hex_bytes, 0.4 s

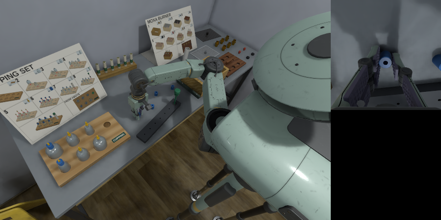R -54 767 557, 0 100 0, 70 0 72, 20. Base. Camera 1610, 9 79 61, 99 -11 0

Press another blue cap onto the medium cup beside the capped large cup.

8017EF750800800800DBF800800800
